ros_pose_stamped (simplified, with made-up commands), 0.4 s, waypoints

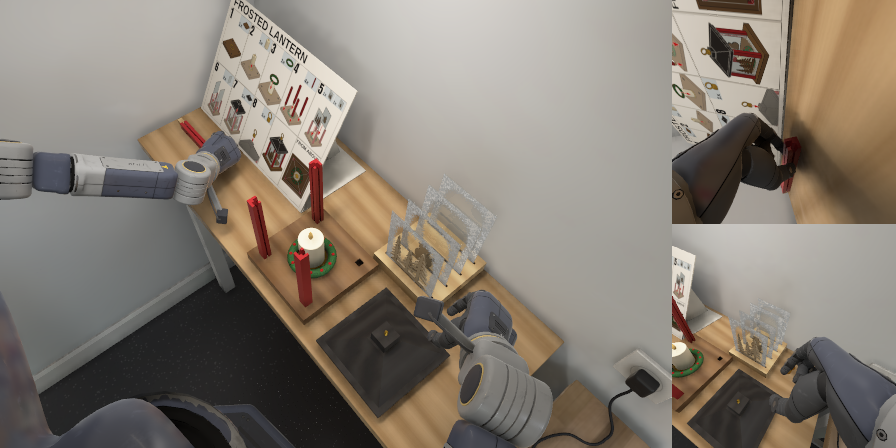R 449 -242 232, -1 42 -91, 100 2 0, 19, tips 15 23 124, 15 71 126, 6 43 74, -10 40 66, -21 39 59. L 528 419 17, 12 77 -63, -99 15 0, 3, tips 15 -35 124, 15 -61 125, 7 -44 69, -10 -40 61, -21 -40 56. Base. Camera 138 -306 900, 42 36 -83, 67 -74 1
right_pose: {position: {x: 0.4493, y: -0.2421, z: 0.2322}, orientation: {x: -0.681, y: -0.699, z: -0.153, w: 0.154}}
right_gripper: {position: 0.0194}
right_thumb: {thumb_x: 0.0148, thumb_y: 0.0228, thumb_z: 0.1241}
right_index: {index_x: 0.0150, index_y: 0.0710, index_z: 0.1256}
right_middle: {middle_x: 0.0064, middle_y: 0.0433, middle_z: 0.0741}
right_ring: {ring_x: -0.0097, ring_y: 0.0404, ring_z: 0.0661}
right_little: {little_x: -0.0211, little_y: 0.0395, little_z: 0.0595}
left_pose: {position: {x: 0.5282, y: 0.4186, z: 0.0175}, orientation: {x: -0.588, y: 0.685, z: 0.279, w: 0.328}}
left_gripper: {position: 0.0030}
left_thumb: {thumb_x: 0.0149, thumb_y: -0.0346, thumb_z: 0.1244}
left_index: {index_x: 0.0154, index_y: -0.0611, index_z: 0.1254}
left_middle: {middle_x: 0.0068, middle_y: -0.0441, middle_z: 0.0691}
left_ring: {ring_x: -0.0099, ring_y: -0.0402, ring_z: 0.0612}
left_little: {little_x: -0.0208, little_y: -0.0399, little_z: 0.0555}
base: {forward: 0.0000, left: 0.0000, turn_left: 0.000}

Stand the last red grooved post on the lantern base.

right_pose: {position: {x: 0.4492, y: -0.2420, z: 0.2323}, orientation: {x: -0.681, y: -0.699, z: -0.153, w: 0.154}}
right_gripper: {position: 0.0195}
right_thumb: {thumb_x: 0.0149, thumb_y: 0.0229, thumb_z: 0.1241}
right_index: {index_x: 0.0145, index_y: 0.0711, index_z: 0.1248}
right_middle: {middle_x: 0.0061, middle_y: 0.0436, middle_z: 0.0737}
right_ring: {ring_x: -0.0098, ring_y: 0.0403, ring_z: 0.0655}
right_little: {little_x: -0.0209, little_y: 0.0395, little_z: 0.0596}
left_pose: {position: {x: 0.5254, y: 0.4014, z: 0.0540}, orientation: {x: -0.598, y: 0.698, z: 0.256, w: 0.299}}
left_gripper: {position: 0.0000}
left_thumb: {thumb_x: 0.0180, thumb_y: -0.0620, thumb_z: 0.1127}
left_index: {index_x: 0.0206, index_y: -0.0341, index_z: 0.1134}
left_middle: {middle_x: 0.0068, middle_y: -0.0441, middle_z: 0.0658}
left_ring: {ring_x: -0.0099, ring_y: -0.0406, ring_z: 0.0579}
left_little: {little_x: -0.0213, little_y: -0.0410, little_z: 0.0526}
base: {forward: 0.0000, left: -0.0001, turn_left: 0.000}
